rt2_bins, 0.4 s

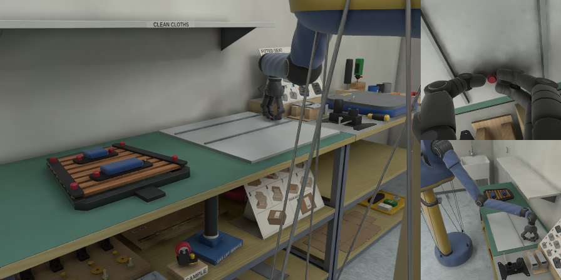R 368 -1017 779, 0 0 -100, 64 -77 0, 18, tips 0 -21 159, 15 20 160, -15 19 160. Base. Camera 82 763 1199, 30 -91 -28, -95 -32 0

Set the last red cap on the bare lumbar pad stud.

0 128 128 124 128 128 128 224 128 128 128 128 128 128 128 128 128 128 128 128
